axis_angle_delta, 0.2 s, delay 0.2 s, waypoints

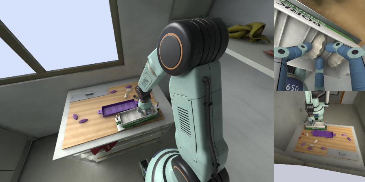R 361 10 905, -3 -10 -99, 3 -99 10, 30, tips 0 -24 146, 19 11 145, -19 12 146. Base. Camera 44 185 1552, 62 -21 -76, -32 -95 0

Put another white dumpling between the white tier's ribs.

position: 0.0 0.0 0.2; gripper: 3.3; thumb: 0.0 -0.1 -0.1; index: 0.3 0.1 0.0; middle: -0.1 0.1 0.0
base: 0.0 0.1 0.0
